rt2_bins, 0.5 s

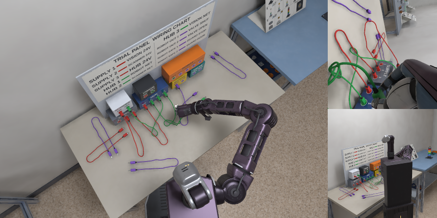R 502 -29 173, 57 28 -77, -41 91 2, 3, tips 12 29 105, 13 51 106, 6 38 53, -9 36 47, -19 35 43. Base. Camera 43 86 1322, 38 -3 -92, -10 -100 -1

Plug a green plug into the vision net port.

0 180 189 125 122 142 180 255 129 135 124 130 121 124 128 128 127 128 128 128 128 128 128 128 128 128
